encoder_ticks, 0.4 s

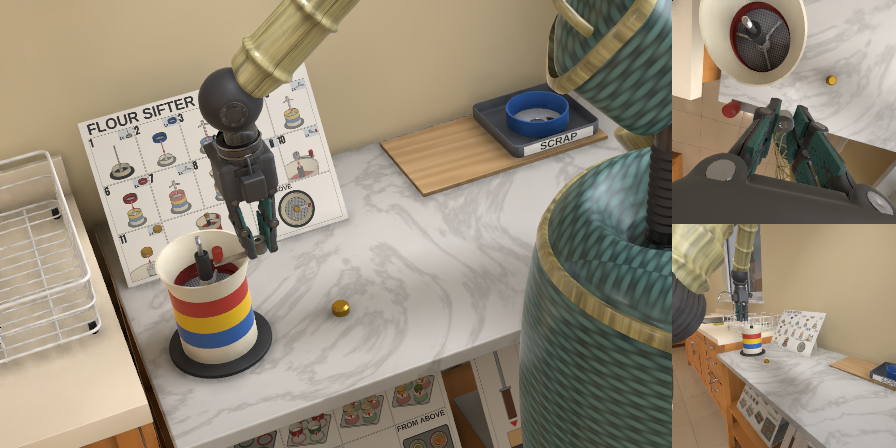R joints 147 9 31 110 -32 -49 78, 664 -35 251, 0 0 -100, -55 -83 0, 19. Torso joints 627. Camera -258 927 1208, 51 -63 -58, -82 -56 -11
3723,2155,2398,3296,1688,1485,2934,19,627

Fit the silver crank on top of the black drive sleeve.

3643,2139,2404,3132,1694,1411,2878,15,629
